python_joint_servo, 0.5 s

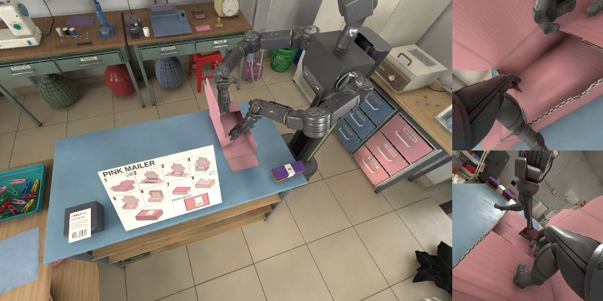R joints 73 34 -83 76 119 -49 -59, 574 -51 902, 4 24 -97, 13 96 24, 23, tips 16 15 90, 13 65 91, 5 36 62, -9 34 55, -18 33 50. L joints 96 28 -119 102 59 -61 93, 525 84 858, -17 -2 -98, -98 -10 17, 81, tips 14 31 89, 17 -110 90, 4 -110 91, -11 -111 88, -26 -105 69. Torso joints 707. Base. Camera 870 713 1777, -21 -50 -84, -95 30 6
right.servo_j([1.275, 0.595, -1.456, 1.325, 2.071, -0.851, -1.025])
right.gripper.move(0.023)
right.move_thumb(0.016, 0.015, 0.090)
right.move_index(0.013, 0.065, 0.091)
right.move_middle(0.005, 0.036, 0.062)
right.move_ring(-0.009, 0.034, 0.055)
right.move_little(-0.018, 0.033, 0.050)
left.servo_j([1.673, 0.483, -2.078, 1.783, 1.030, -1.070, 1.630])
left.gripper.move(0.081)
left.move_thumb(0.014, 0.031, 0.089)
left.move_index(0.017, -0.110, 0.090)
left.move_middle(0.004, -0.110, 0.091)
left.move_ring(-0.011, -0.111, 0.088)
left.move_little(-0.026, -0.105, 0.069)
torso.move(0.707)
base.move(0.000, 0.000, 0.000)

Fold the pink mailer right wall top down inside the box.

right.servo_j([1.333, 0.653, -1.416, 1.355, 2.092, -0.934, -0.997])
right.gripper.move(0.027)
right.move_thumb(0.017, 0.011, 0.091)
left.servo_j([1.670, 0.475, -2.073, 1.760, 1.073, -1.068, 1.596])
left.move_thumb(0.014, 0.031, 0.088)
left.move_middle(0.003, -0.109, 0.092)
left.move_ring(-0.008, -0.110, 0.088)
